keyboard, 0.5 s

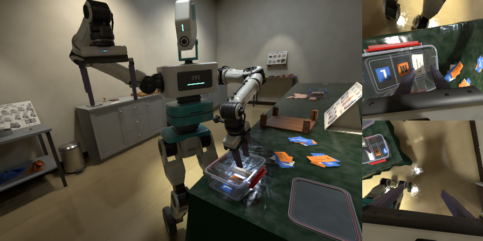R -236 87 576, 0 100 0, -93 0 -37, 128. L 233 391 632, 29 92 28, 65 -40 65, 53. Base. Camera 464, -2 30 95, 100 8 0

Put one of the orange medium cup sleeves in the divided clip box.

L> d6 r74 s3 k3 q7 l1 z10
